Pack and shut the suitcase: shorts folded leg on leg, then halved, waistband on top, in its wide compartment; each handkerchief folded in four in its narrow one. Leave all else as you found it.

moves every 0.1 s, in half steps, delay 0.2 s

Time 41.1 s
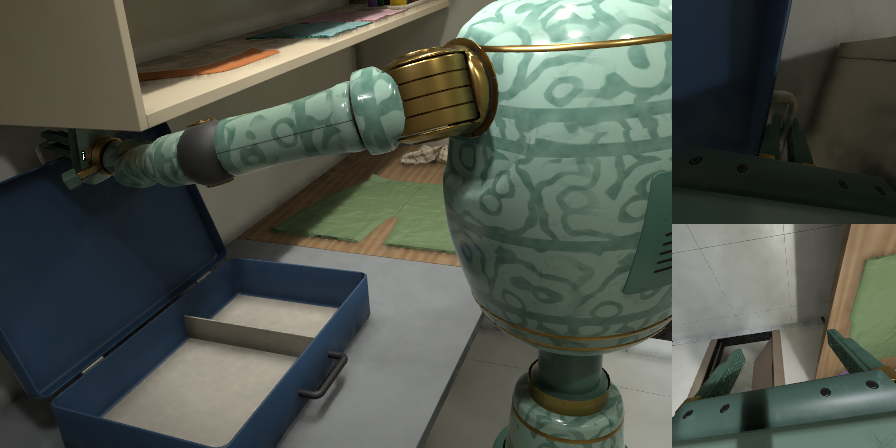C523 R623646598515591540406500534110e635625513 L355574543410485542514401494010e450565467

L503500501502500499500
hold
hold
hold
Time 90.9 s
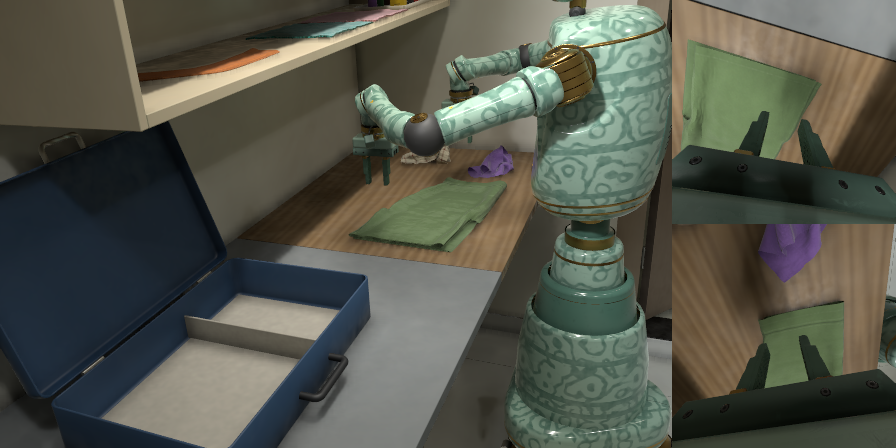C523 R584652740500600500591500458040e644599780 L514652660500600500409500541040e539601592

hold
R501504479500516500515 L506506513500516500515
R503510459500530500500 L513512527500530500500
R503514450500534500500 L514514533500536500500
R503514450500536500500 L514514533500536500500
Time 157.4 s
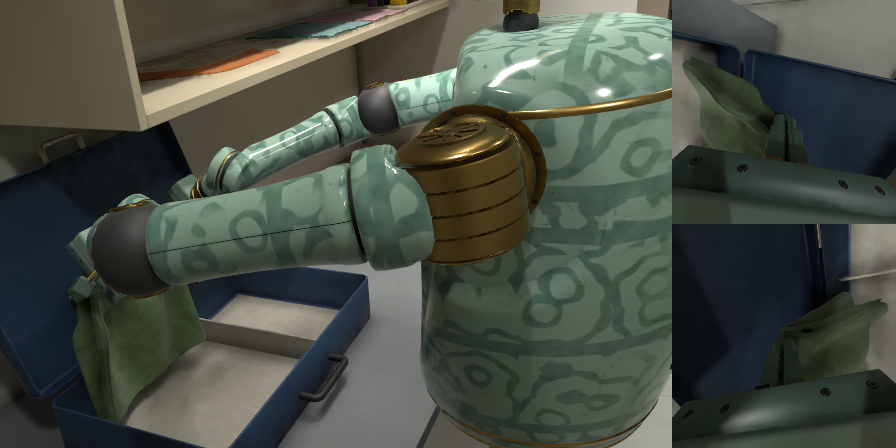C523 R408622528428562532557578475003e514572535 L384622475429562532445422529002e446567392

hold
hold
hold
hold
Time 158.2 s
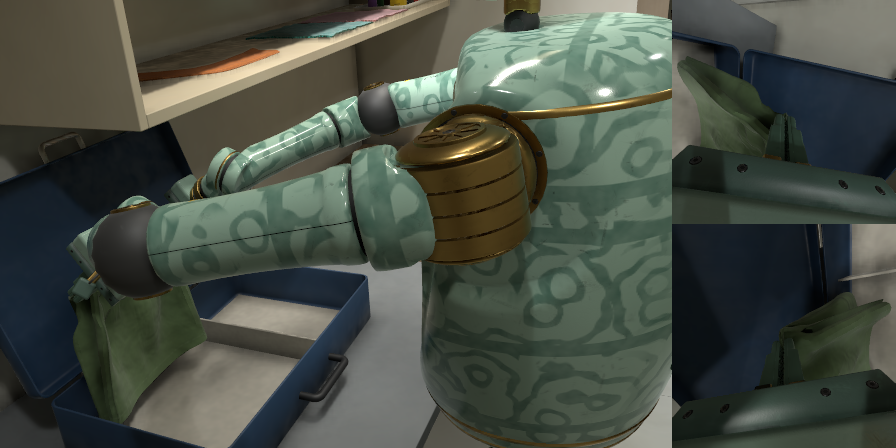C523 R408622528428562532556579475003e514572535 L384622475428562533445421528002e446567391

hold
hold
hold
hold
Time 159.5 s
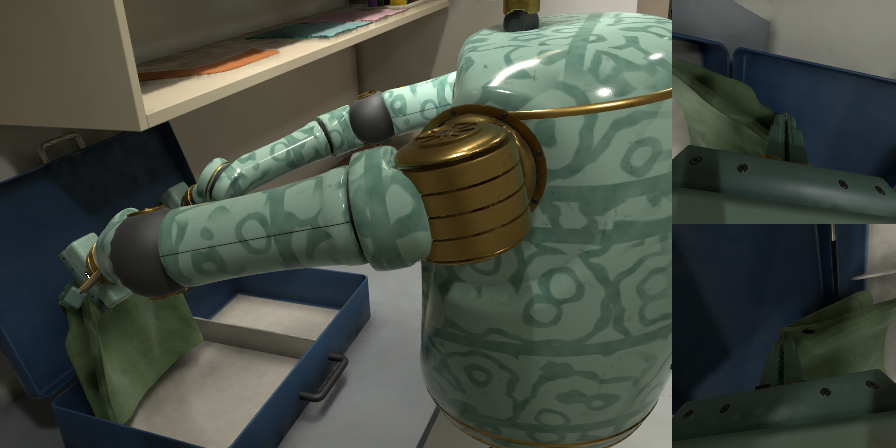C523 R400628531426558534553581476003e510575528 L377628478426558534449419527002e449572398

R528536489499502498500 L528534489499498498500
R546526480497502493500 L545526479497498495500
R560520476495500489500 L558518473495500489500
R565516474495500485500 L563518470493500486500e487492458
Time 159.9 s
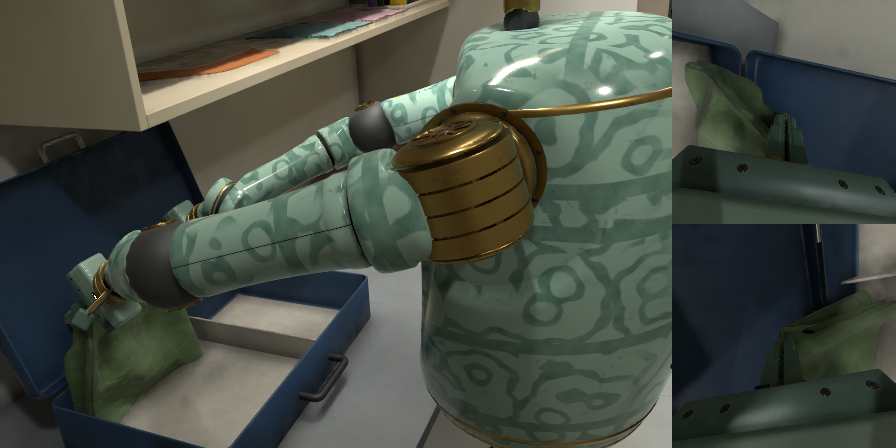C523 R405635529427560534554580475003e511578528 L381635476427559533447420528002e450576397

R567520473493500481500 L566520471491500482500
R566524471493500481500 L566524471491500482500
R564528472491500480500e519498522 L563528470491500480500
R567532473490500478500e515498517 L563532470490500478500
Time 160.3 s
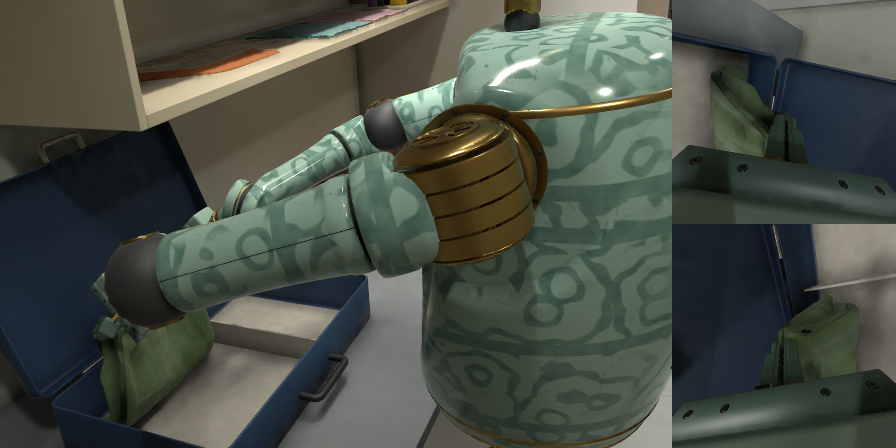C523 R418640523434569530563572472003e517579536 L395640470434569530439428532002e448575388

R565538474492500477500e512502512 L562536473490500478500
R560540476492500477500 L559540474490500478500
R537526485 L537526485
R514510493 L514510493497500495500
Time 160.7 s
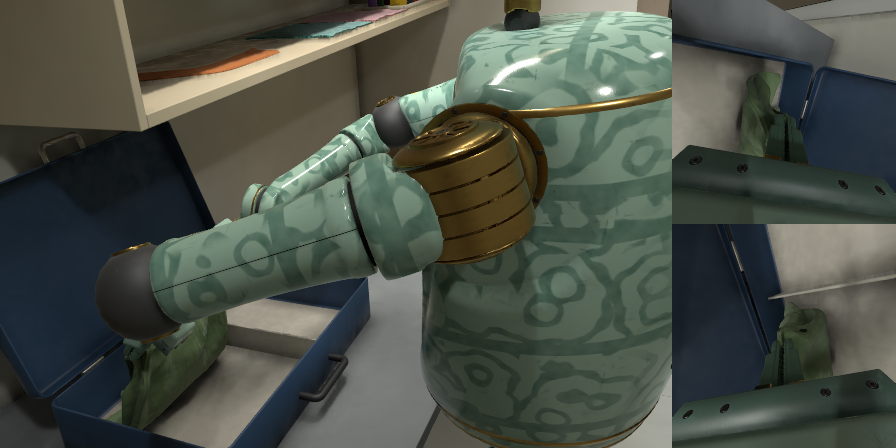C523 R431647517445580525573560467003e521579539 L407648464445580524429440537002e447576384

hold
hold
hold
hold
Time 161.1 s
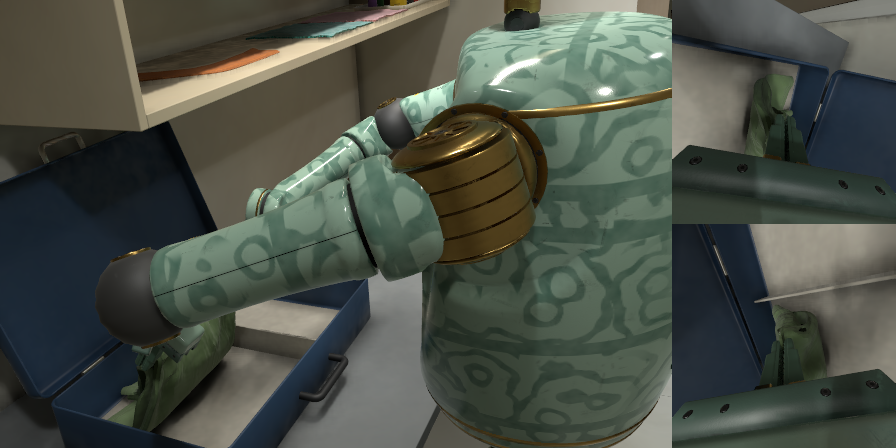C523 R433649516447581524574558467003e521580539 L409649463447582524427442537002e447576384

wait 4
R526518490496500486500 L522520485497498488500
R551540480491500476500 L544542472492498477500
R558552477489502472500 L552552469489500472500
R556554478489502472500 L550554470487500473500
R552558480489500472500 L547558469487500473500
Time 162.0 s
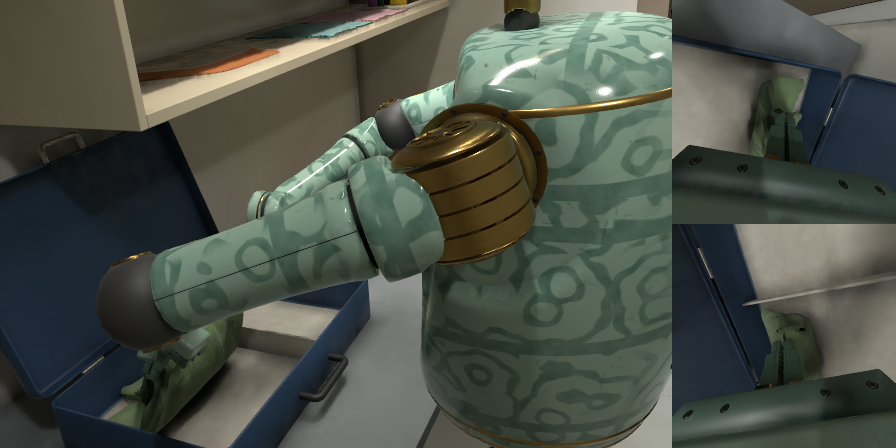C523 R439654514456588520580548464003e522582538 L415655460456587520422452539002e448578383

R551558480489500472500 L545558470488500475500
R548556480490500474500 L542554471488498475500
R545552483490500474500 L540550472488498475500
R541546487490502474500 L536546474488500475500
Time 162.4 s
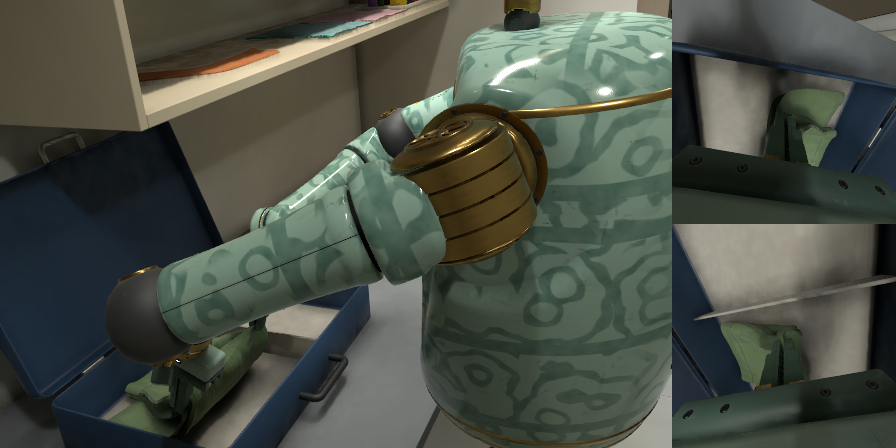C523 R451668508476597511588526461003e521586536 L426669453476596511413473543002e450583383

R536542487491502476500 L532542478489500477500
R532538489492500479500 L528538480491500480500e508514516
R529532491494500483500 L523530483492500484500
R519518498497500488500 L515516489495500489500
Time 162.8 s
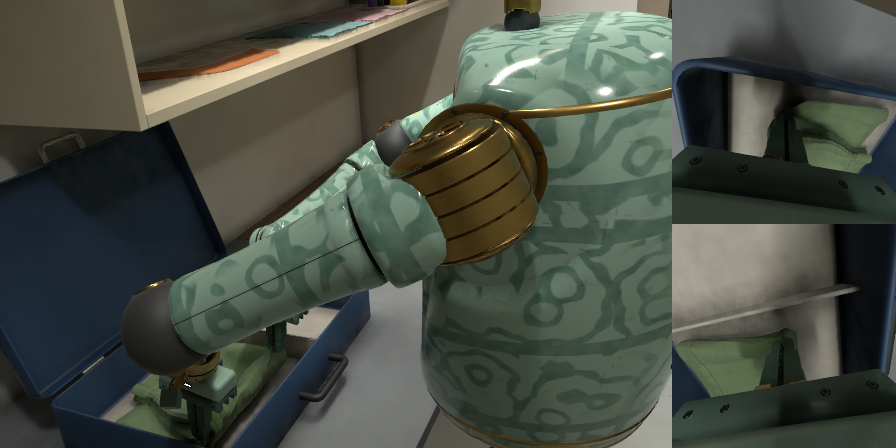C523 R457676505491600504591510459003e521590532 L432677449491599505411490544002e452587386

hold
R504500503
hold
hold
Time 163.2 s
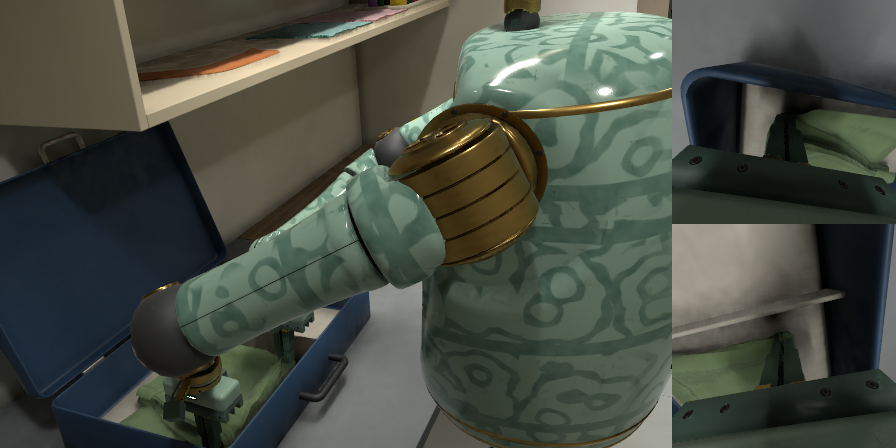C523 R460680504497600501591503459003e520591530 L435680448497600502410497544002e453588387

hold
L499500498
R502500504502500499520 L501500502498500501522
L501500502
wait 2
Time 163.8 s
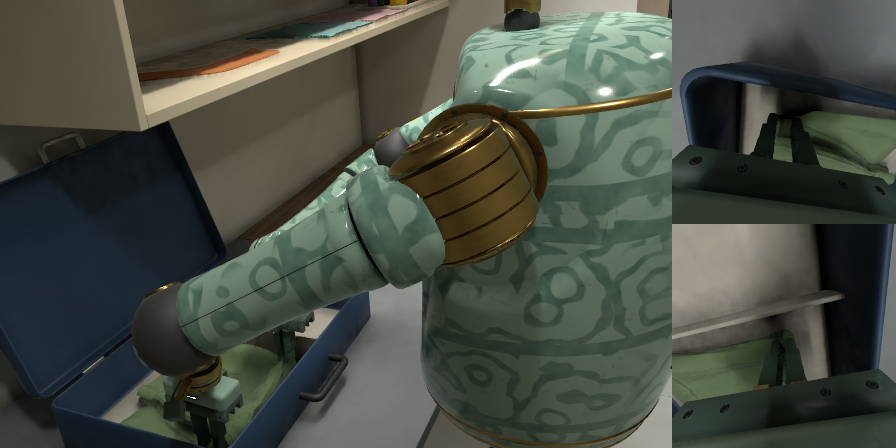C523 R460680505498600502591503459023e520591530 L435680448497600502410497544024e453588387

R501498497 L502498499
R507488497 L505488497
R511472495 L511472495
R511444495e503464530 L513444494
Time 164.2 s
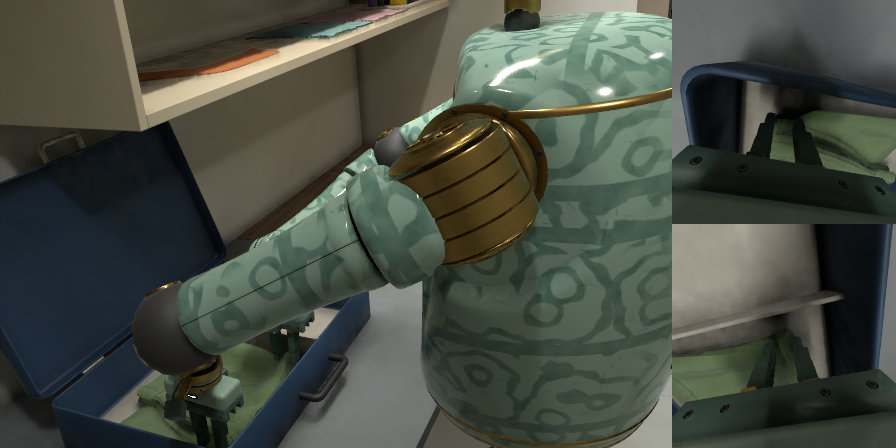C523 R461679504498600502591503459023e521591531 L435679448497600501410497544024e452587387

R510420498500500500527e502450537 L509420496500500500526
R506408504 L503408496
R503406512 L496406497
R501406515 L492406497
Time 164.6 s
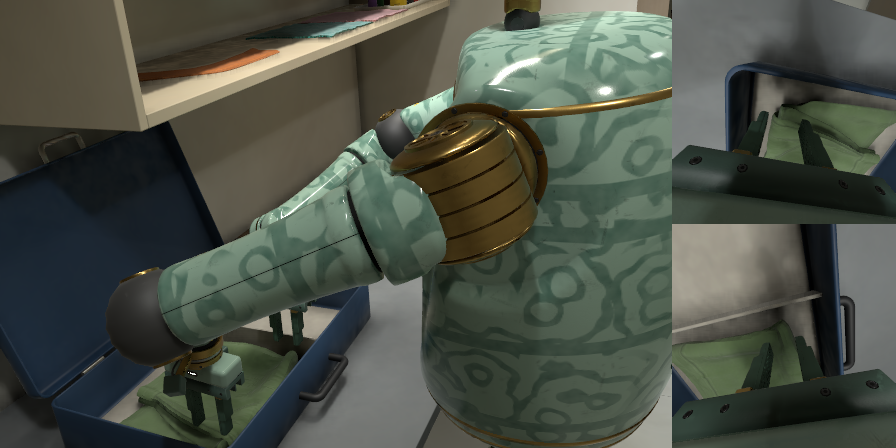C523 R463664504497600502591503459050e522582538 L437664447497600502410496544050e448578381

R499406516 L491406495
R499406516 L493406494
R501406515 L492406497
R501408515 L492406497
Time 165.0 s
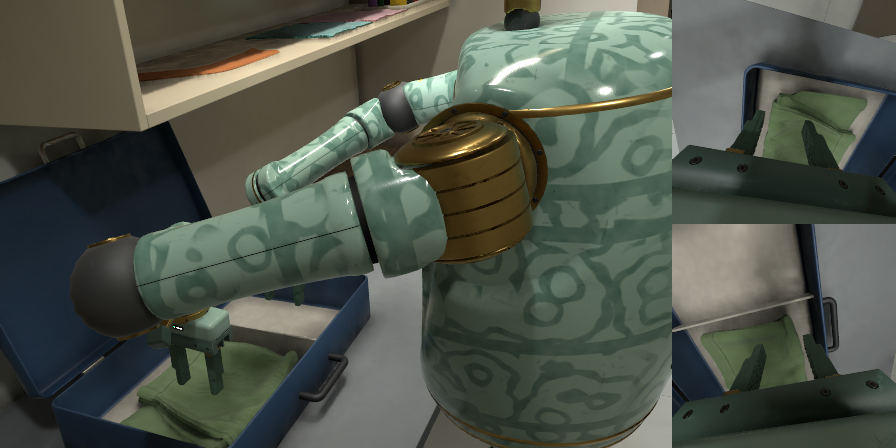C523 R463644508497600502591503459050e523571545 L435644446497600502410496544050e445567377

R501414515 L492412497
R500444509 L496444497
hold
R500498500
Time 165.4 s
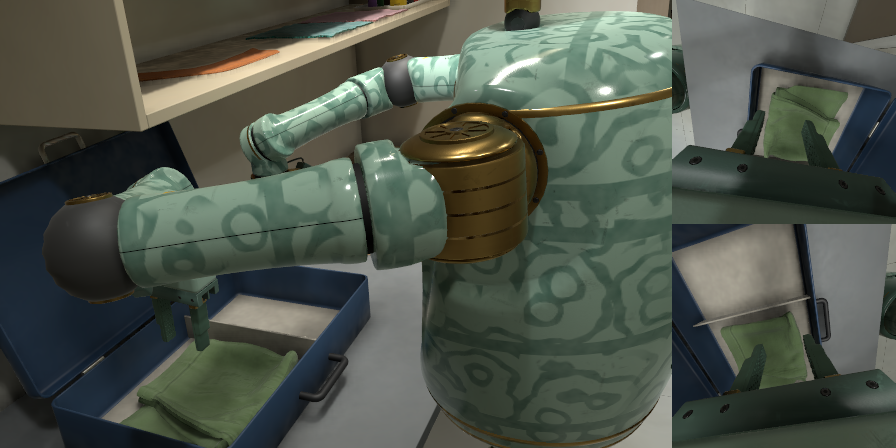C523 R463627510497600502591503459050e525561548 L433627446497600502410496544050e443557375

hold
hold
B500498500
B500495500
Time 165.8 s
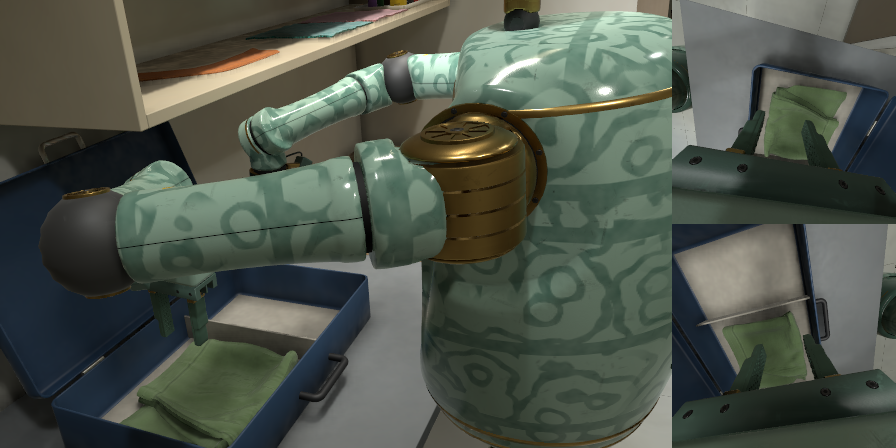C523 R463627511498600502591503459050e525561548 L433627446497600502410497544050e443557375

B500491500
B500488500
B500484500
B500480500
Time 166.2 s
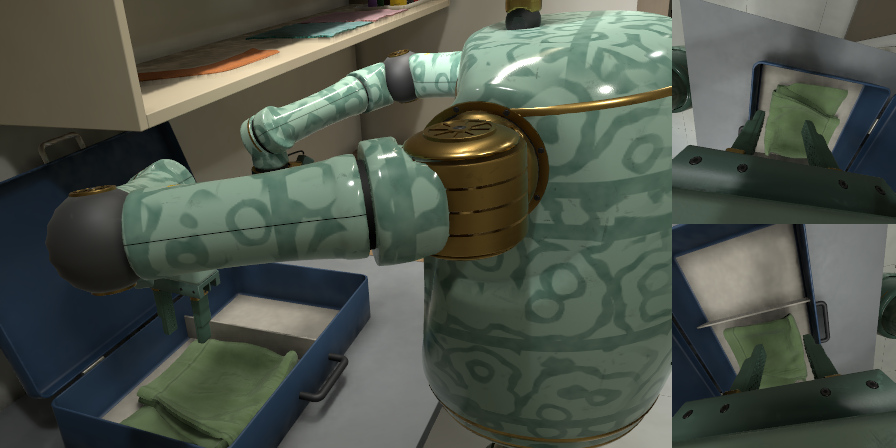C523 R464627514498600502591503459050e526561551 L435627449497600502410497544050e445557378

B500476500
L501498502 B501473500
B501469500
B500466500
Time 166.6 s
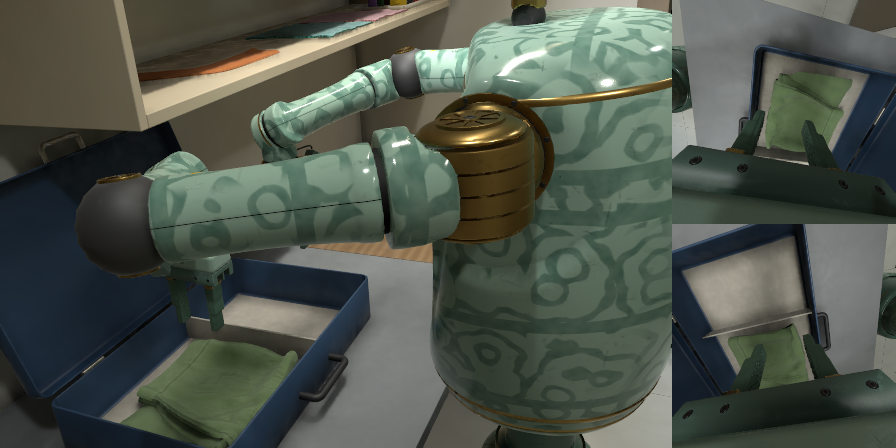C523 R469627524498600502591503459050e530561560 L439627459497600502410497544050e449557387

B500463500
B501460500
B501457500
B500455500
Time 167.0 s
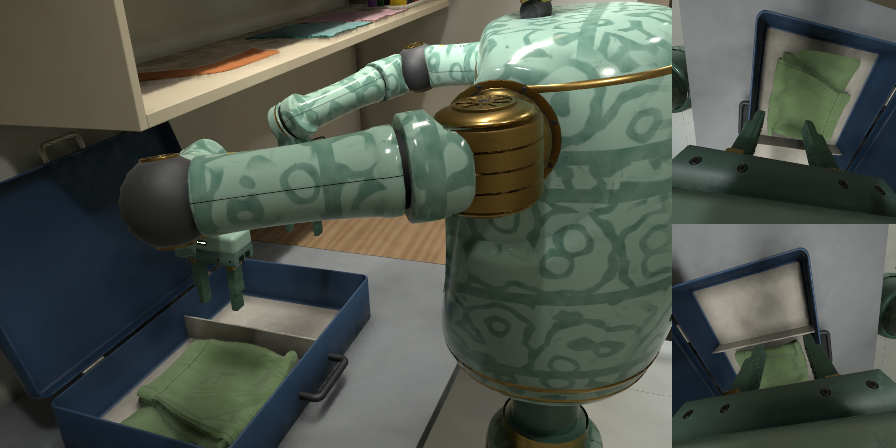C523 R474627537498600502591503459050e536561574 L445627472497600502410497544050e455557401

B500452500
B501449500
B501447500
B500446500
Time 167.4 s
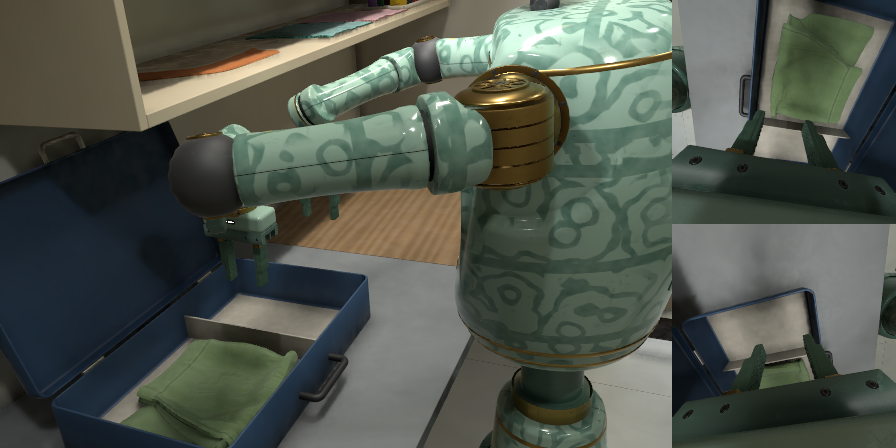C523 R483627556498600502591503459050e545561593 L453627491497600502410497544050e463557420

B500444500
B501442500
B501440500
B501439500
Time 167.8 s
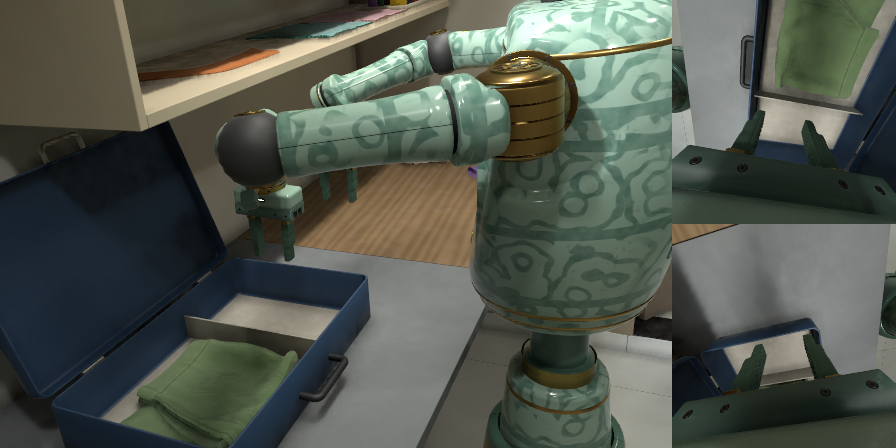C523 R492627578498600502591503459050e554561615 L463627513497600502410497544050e473557442

B500439500
B500438500
B501437500
B501436500
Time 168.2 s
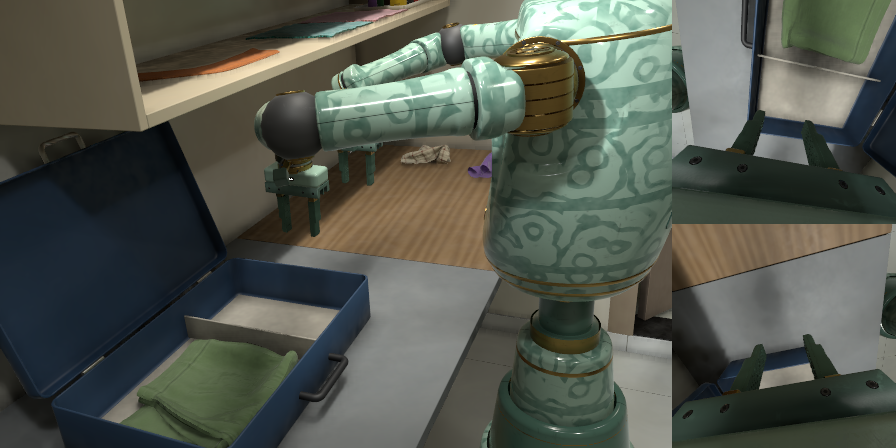C523 R505627605498600502591503459050e565561639 L475627540497600502410497544050e484557466

B501436500
B501436500
B501437500
B500437500
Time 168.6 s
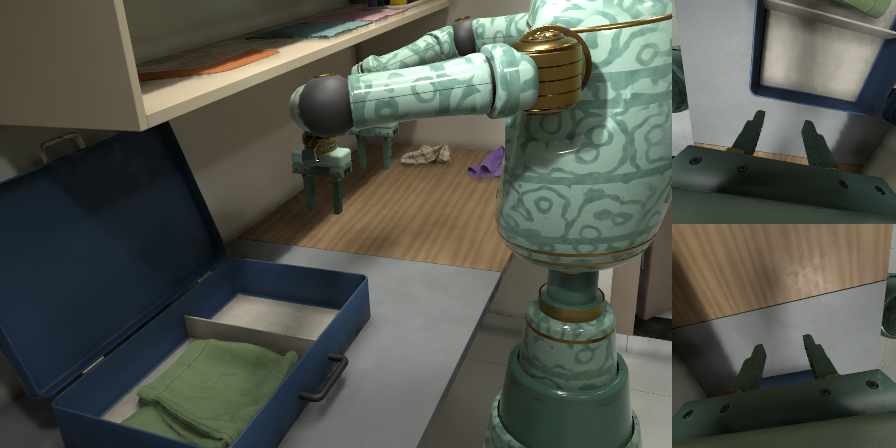C523 R515627631498600502591503459050e576561665 L486627566497600502410497544050e495557492

B500438500
B501439500
B501441500
B500442500
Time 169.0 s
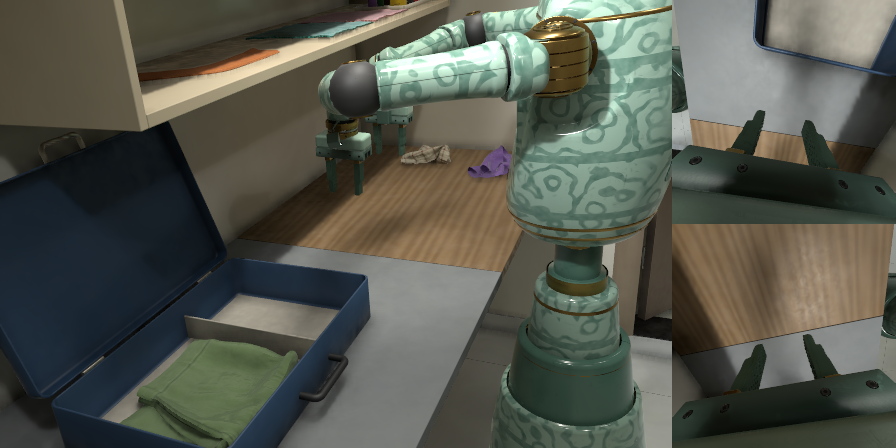C523 R525627652497600502591503459050e587561689 L496627587497600502410497544050e506557516

B500443500
B501444500
B501447500
R500500500 B501449500
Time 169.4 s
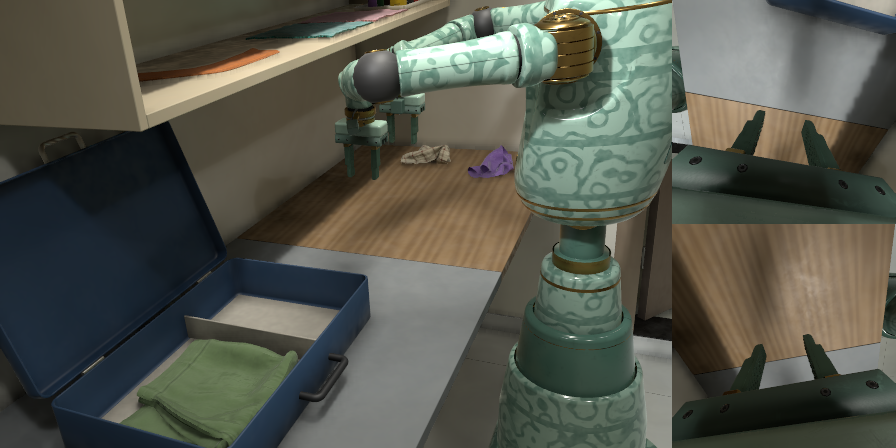C523 R535627674497600502591503459050e597561712 L506627610497600502410497544050e516557539

B500452500
B500454500
B500457500
B501459500
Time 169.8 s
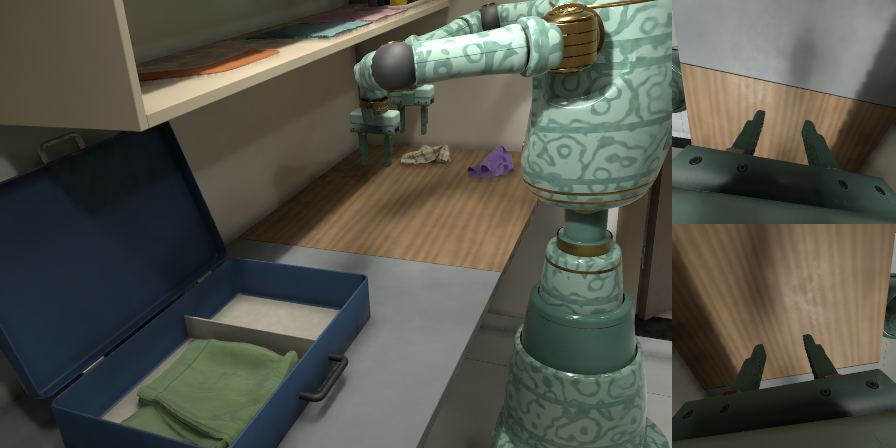C523 R544627694498600502591503459050e606561731 L514627629497600502410497544050e524557558

B501463500
B500466500
B500469500
B500473500
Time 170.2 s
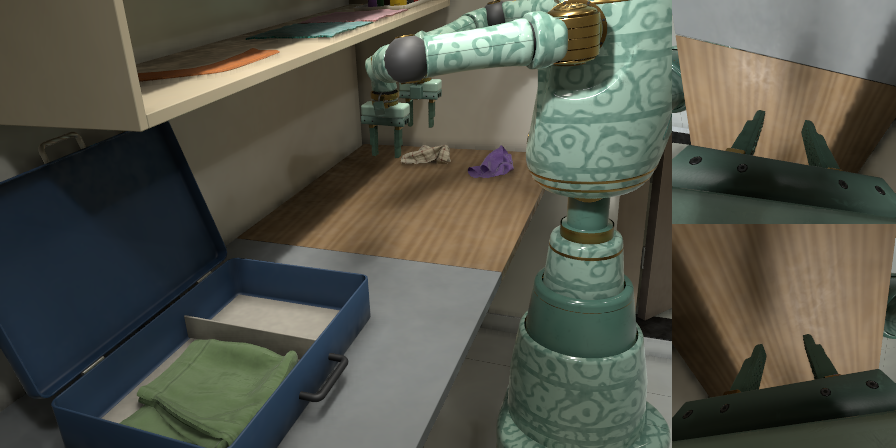C523 R550627709498600502591503459050e612561746 L521627644497600502410497544050e531557573

B500476500
B500479500
B501483500
B501487500
